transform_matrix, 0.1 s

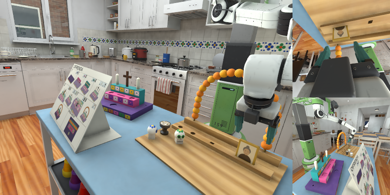R 721 309 129, -38 5 -92, -11 -99 -1, 78. Base. Camera 1300 370 375, -69 -65 -30, -70 71 6
matrix: 0.919 -0.106 -0.380 0.721 -0.094 -0.994 0.052 0.309 -0.383 -0.012 -0.923 0.129; gripper: 0.078
base: 0.000 0.000 0.000

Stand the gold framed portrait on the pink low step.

matrix: 0.919 -0.106 -0.380 0.722 -0.094 -0.994 0.052 0.308 -0.383 -0.012 -0.924 0.116
